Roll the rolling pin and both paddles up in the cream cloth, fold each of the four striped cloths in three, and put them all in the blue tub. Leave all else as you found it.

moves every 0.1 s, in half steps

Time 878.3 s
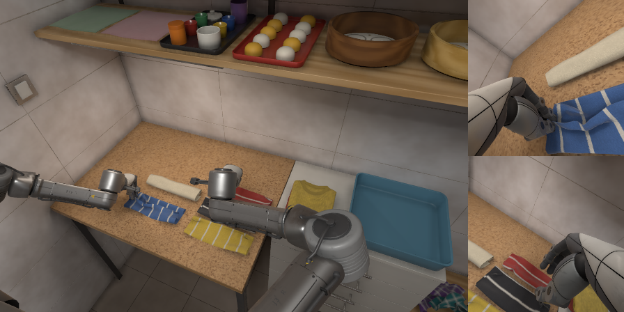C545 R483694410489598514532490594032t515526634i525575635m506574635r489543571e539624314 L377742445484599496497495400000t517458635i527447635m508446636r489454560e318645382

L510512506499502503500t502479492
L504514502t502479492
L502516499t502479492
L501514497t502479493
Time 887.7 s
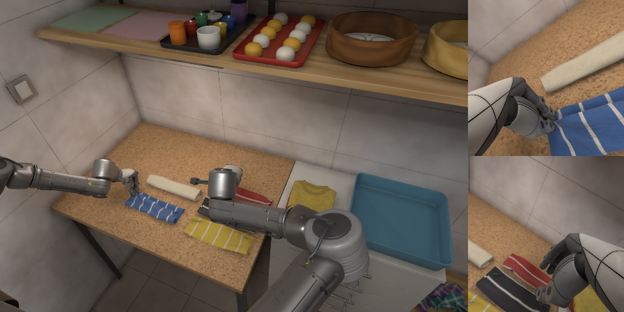C545 R483694410489598514532490594032t515526634i525575635m506574635r489543571e539624314 L376744453497599486477485404000t517457635i527446635m509445636r489454561e319639383

L502498503t498511500i500488500m499486499r500502510
L502496503t498513500i500485499m499486499r500502507
L501496502t499508500i499491499m499493500r500501504
L502496503t500502500i499496500
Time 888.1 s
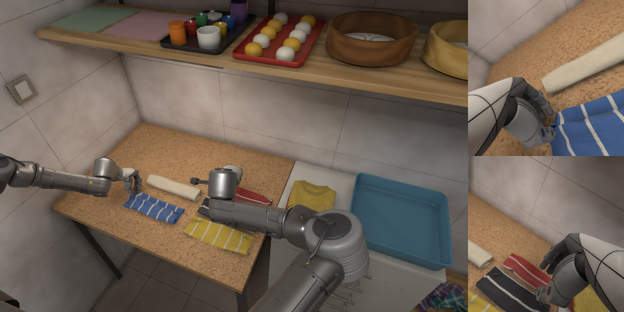C545 R483694410489598514532490594032t515526634i525575635m506574635r489543571e539624314 L376744454497599485477485404022t515469634i526431635m507430635r489457571e320638384

L504496502
L503498501
L502498499
hold
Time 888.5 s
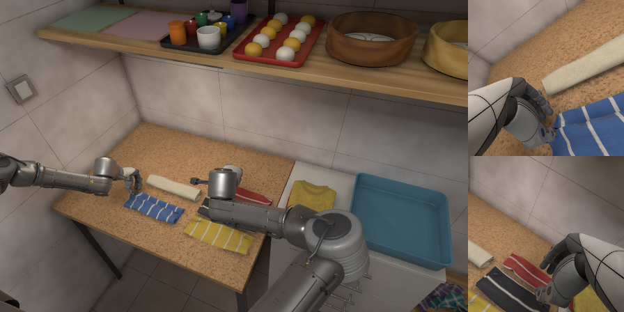C545 R483694410489598514532490594032t515526634i525575635m506574635r489543571e539624314 L376744455497599485477485404022t515469634i526430635m506430635r489456571e321638384

hold
L503494505
L505494513503500501500
L507490517504500500500
L505486518506500499500
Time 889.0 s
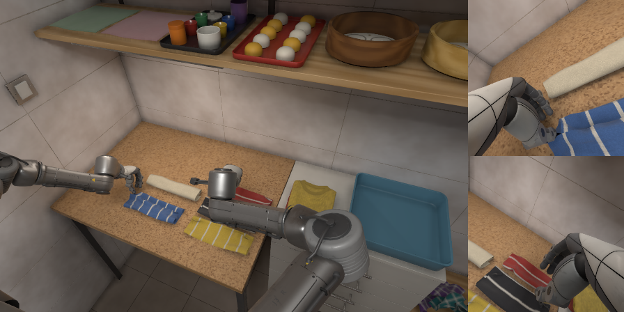C545 R483694410489598514532490594032t515526634i525575635m506574635r489543571e539624314 L377744457497599487477486404022t515468634i526430635m506430635r489456571e323639385

L501476513508500498500
L495468507508498498500
L492460502511496499500
L493458499511496499500
